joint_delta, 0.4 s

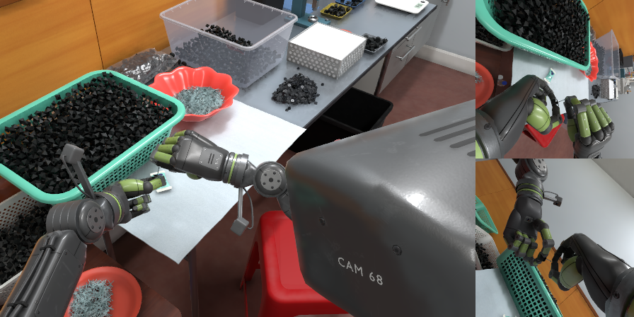R joints 5 24 6 112 75 -28 -70, 556 -253 154, 90 11 -42, 30 55 78, 0, tips 17 40 106, 20 51 108, 7 43 69, -10 41 61, -21 40 56. L joints 68 2 -76 65 87 -36 93, 531 -238 132, -30 -94 -16, -76 13 64, 4, tips 18 -33 106, 18 -59 108, 6 -45 63, -10 -43 56, -22 -42 51. Torso joints 288. Camera 82 163 725, 42 -61 -67, -80 -59 4

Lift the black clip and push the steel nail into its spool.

R496488498504490500498501t500502499i500497499m500500500r500500500l500500500 L500500500500500500500496t502481490i505519488m500501501r500500500l501500500
